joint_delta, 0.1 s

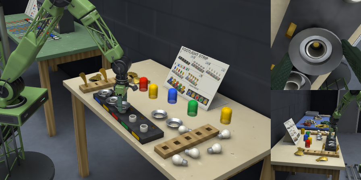R joints 0 32 114 0 34 0, 758 0 69, 0 0 -100, 0 -100 0, 85. Torso joints 547. Base. Camera 1202 -1546 959, -21 87 -44, 97 23 0

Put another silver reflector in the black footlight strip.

R500507504500488500499 B500500500
